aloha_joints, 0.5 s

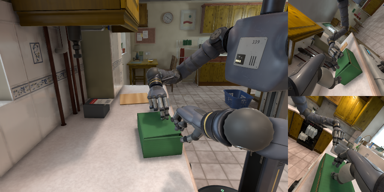R joints 35 36 -45 107 -95 53 150, 461 -12 1015, -2 42 -91, 28 87 40, 20, tips 13 29 124, 24 64 126, 6 65 125, -10 40 66, -22 39 60. L joints 19 45 -17 105 -72 69 103, 470 161 1041, 24 -49 -84, 10 87 -48, 22, tips 15 -28 124, 23 -65 126, 6 -66 125, -10 -40 66, -21 -39 60. Torso joints 799. Base. Camera 680 547 1305, -22 -92 -32, -97 24 -1
[0.337, 0.786, -0.303, 1.828, -1.261, 1.202, 1.799, 0.23, 0.015, -0.028, 0.124, 0.023, -0.065, 0.126, 0.006, -0.066, 0.125, -0.010, -0.040, 0.066, -0.021, -0.039, 0.060, 0.602, 0.622, -0.787, 1.876, -1.660, 0.930, 2.614, 0.21, 0.013, 0.029, 0.124, 0.024, 0.064, 0.126, 0.006, 0.065, 0.125, -0.010, 0.040, 0.066, -0.022, 0.039, 0.060, 0.799, 0.000, 0.000, 0.000]

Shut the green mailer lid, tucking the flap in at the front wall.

[0.341, 0.784, -0.304, 1.822, -1.260, 1.204, 1.797, 0.24, 0.015, -0.028, 0.124, 0.023, -0.066, 0.125, 0.006, -0.065, 0.125, -0.010, -0.040, 0.066, -0.021, -0.039, 0.060, 0.560, 0.621, -0.801, 1.864, -1.672, 0.900, 2.577, 0.26, 0.016, 0.024, 0.125, 0.024, 0.065, 0.125, 0.006, 0.065, 0.126, -0.010, 0.041, 0.066, -0.021, 0.039, 0.060, 0.799, 0.000, 0.000, 0.000]
